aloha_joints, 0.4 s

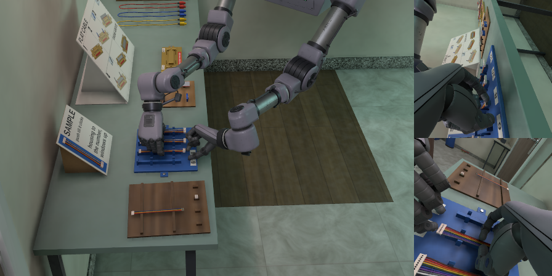R joints 45 -12 48 13 -63 -24, 680 -72 17, -9 11 -99, 87 50 -2, 0, tips 14 34 109, 22 55 110, 5 44 65, -12 42 57, -28 39 52. L joints 40 -7 54 60 -82 -132, 632 6 29, 53 -51 -68, 52 83 -22, 12, tips 15 -26 125, 22 -63 125, 5 -43 74, -11 -40 66, -27 -38 59. Torso joints 437. Base. Camera 1659 852 1146, -62 -47 -62, -61 79 1
[0.693, -0.115, 0.941, 1.045, -1.430, -2.311, 0.12, 0.015, -0.026, 0.125, 0.022, -0.063, 0.125, 0.005, -0.043, 0.074, -0.011, -0.040, 0.066, -0.027, -0.038, 0.059, 0.788, -0.210, 0.840, 0.221, -1.108, -0.413, 0.00, 0.014, 0.034, 0.109, 0.022, 0.055, 0.110, 0.005, 0.044, 0.065, -0.012, 0.042, 0.057, -0.028, 0.039, 0.052, 0.437, 0.000, 0.000, 0.000]

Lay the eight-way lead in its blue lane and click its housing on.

[0.697, -0.118, 0.936, 1.051, -1.408, -2.321, 0.17, 0.015, -0.027, 0.125, 0.023, -0.071, 0.127, 0.005, -0.043, 0.074, -0.011, -0.040, 0.066, -0.027, -0.038, 0.059, 0.790, -0.208, 0.834, 0.223, -1.106, -0.416, 0.00, 0.016, 0.039, 0.107, 0.022, 0.050, 0.108, 0.005, 0.044, 0.064, -0.012, 0.042, 0.057, -0.027, 0.039, 0.052, 0.437, 0.000, 0.000, 0.000]
